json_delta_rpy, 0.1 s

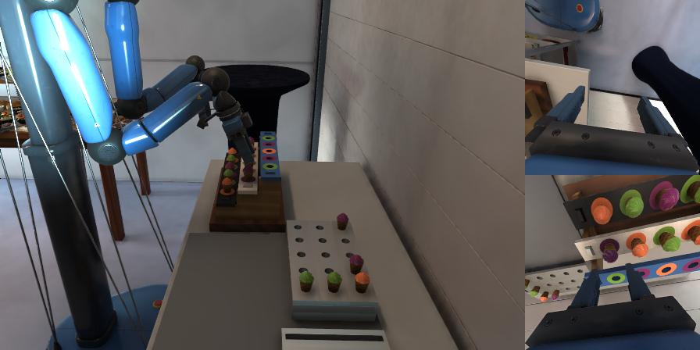R 487 -80 213, 39 1 -92, -1 100 1, 47. L 283 442 148, 15 1 -99, 0 100 1, 94. Base. Camera 540 -1088 638, -1 90 -44, 100 2 1

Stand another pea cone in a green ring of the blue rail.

{"right": {"position": {"x": 0.0, "y": 0.3, "z": 0.0}}, "left": {"position": {"x": -0.1, "y": 0.3, "z": -0.1}}, "base": {"forward": 0.0, "left": -8.5, "turn_left": 0.0}}
